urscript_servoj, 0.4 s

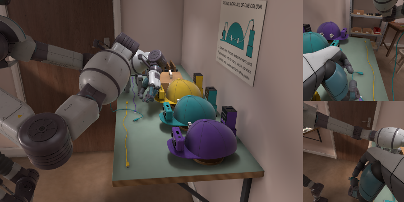R joints 96 37 -56 110 115 -86 -9, 533 -3 208, -49 0 -87, -1 100 1, 0, tips 24 44 133, 27 70 136, 9 56 79. L joints 89 37 -52 78 109 -87 -24, 732 120 75, -53 -20 -82, -35 94 0, 10, tips 24 -37 133, 26 -80 135, 9 -54 93. Torso joints 404. Base. Camera 669 -1065 573, 9 92 -39, 100 -9 0
servoj([1.6754, 0.6373, -0.9787, 1.9135, 2.0122, -1.5038, -0.1549]) # right
rq_move(255) # right
set_thumb([0.024, 0.044, 0.133]) # right
set_index([0.027, 0.070, 0.136]) # right
set_middle([0.009, 0.056, 0.079]) # right
servoj([1.5509, 0.6390, -0.9145, 1.3645, 1.9087, -1.5159, -0.4148]) # left
rq_move(233) # left
set_thumb([0.024, -0.037, 0.133]) # left
set_index([0.026, -0.080, 0.135]) # left
set_middle([0.009, -0.054, 0.093]) # left
set_torso([0.404])
set_base([0.000, 0.000, 0.0000])

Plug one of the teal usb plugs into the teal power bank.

servoj([1.6772, 0.6370, -0.9775, 1.9153, 2.0126, -1.5029, -0.1522]) # right
rq_move(254) # right
set_thumb([0.025, 0.049, 0.130]) # right
set_index([0.028, 0.065, 0.133]) # right
servoj([1.5864, 0.5099, -0.9785, 1.2497, 1.9009, -1.6073, -0.5549]) # left
set_index([0.025, -0.080, 0.135]) # left
set_torso([0.403])
set_base([0.000, 0.000, -0.0001])
